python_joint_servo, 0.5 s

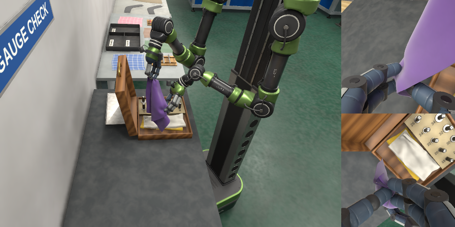R joints -13 8 134 12 -105 169, 456 -112 378, -2 -1 -100, -85 -53 2, 0, tips 0 -16 143, 12 -4 145, -12 -4 145. L joints -53 -11 117 -19 -68 127, 425 -7 234, 67 37 -64, 13 -91 -38, 0, tips 0 5 145, 12 -4 147, -12 -2 147. Torso joints 841. Base. Camera 882 783 1015, -39 -64 -66, -88 46 7
right.servo_j([-0.225, 0.135, 2.346, 0.216, -1.828, 2.942])
right.gripper.move(0.000)
right.move_thumb(0.000, -0.016, 0.143)
right.move_index(0.012, -0.004, 0.145)
right.move_middle(-0.012, -0.004, 0.145)
left.servo_j([-0.927, -0.190, 2.038, -0.324, -1.182, 2.222])
left.gripper.move(0.000)
left.move_thumb(0.000, 0.005, 0.145)
left.move_index(0.012, -0.004, 0.147)
left.move_middle(-0.012, -0.002, 0.147)
torso.move(0.841)
base.move(0.000, 0.000, 0.000)

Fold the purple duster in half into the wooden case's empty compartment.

right.move_thumb(0.000, -0.001, 0.137)
right.move_index(0.012, -0.016, 0.138)
right.move_middle(-0.012, -0.016, 0.138)
left.gripper.move(0.009)
left.move_thumb(0.000, 0.013, 0.146)
left.move_index(0.012, -0.012, 0.147)
left.move_middle(-0.012, -0.013, 0.147)
